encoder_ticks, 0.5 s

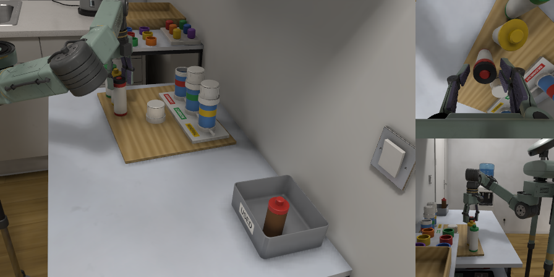R joints 55 110 -67 123 -60 97 -51, 570 80 133, 0 0 -100, 81 58 0, 61. Torso joints 612. Base. Camera 427 -1079 652, 32 78 -53, 94 -33 8
2673,3304,1289,3448,1365,3149,1463,61,612,0,0,2048

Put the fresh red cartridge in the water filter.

2675,3301,1284,3453,1360,3146,1464,32,612,0,0,2048
